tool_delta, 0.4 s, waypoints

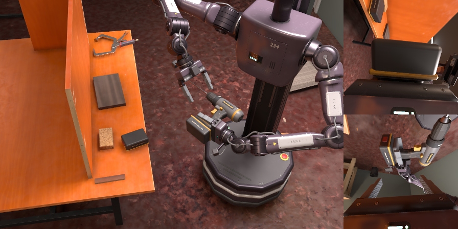R 131 1068 1111, 46 73 -51, 74 0 67, 102. L 143 1219 1097, -75 1 66, -9 -99 -8, 62. Camera 1423, 1 73 68, 100 -1 0

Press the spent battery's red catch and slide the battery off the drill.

R536500512500448501500 L499504500491500577490
